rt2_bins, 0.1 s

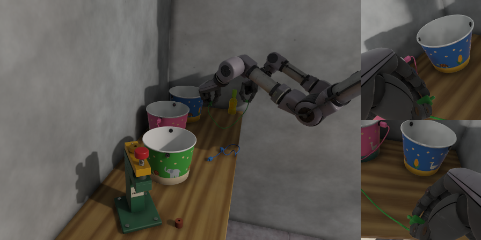R 616 -109 151, -16 36 -92, 99 12 -13, 8, tips 15 36 124, 22 60 125, 5 59 124, -12 43 56, -28 40 51. L 670 132 188, 4 -25 -97, -100 0 -4, 8, tips 15 -36 124, 21 -59 126, 5 -59 125, -12 -42 56, -28 -39 51. Base. Camera 41 1139 627, 57 -71 -41, -77 -63 4

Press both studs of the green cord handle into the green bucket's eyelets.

0 128 128 128 128 128 128 255 128 128 128 128 128 128 128 128 128 128 128 128 128 128 128 128 128 128 128 128 128 255 128 128 128 128 128 128 128 128 128 128 128 128 128 128 128 130 128 139
